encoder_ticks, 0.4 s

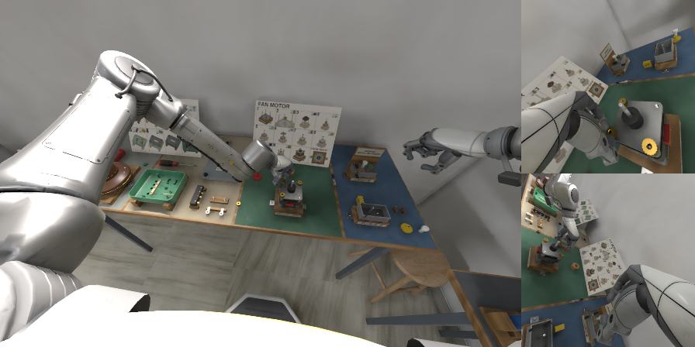R joints 43 108 -52 135 75 -26 10, 538 -389 328, 27 -8 -96, 71 69 14, 12, tips 16 30 123, 18 71 124, 6 47 80, -11 43 71. L joints 92 38 -121 110 19 -32 99, 592 -20 123, 2 0 -100, -73 68 -2, 4, tips 17 -37 122, 18 -67 123, 7 -48 69, -11 -45 62. Torso joints 789. Base. Head 7 49. Camera 133 8 685, 65 9 -75, 13 -99 0
2538,3278,1451,3584,2896,1748,2163,12,16,30,123,18,71,124,6,47,80,-11,43,71,3099,2475,673,3298,2269,1681,3170,4,17,-37,122,18,-67,123,7,-48,69,-11,-45,62,789,0,0,2048,2132,2602

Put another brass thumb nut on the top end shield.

2539,3279,1451,3584,2896,1748,2162,12,17,30,123,18,71,123,6,47,80,-11,43,71,3100,2476,672,3294,2266,1702,3155,0,16,-42,121,19,-62,122,7,-48,70,-11,-44,63,789,0,0,2048,2132,2602
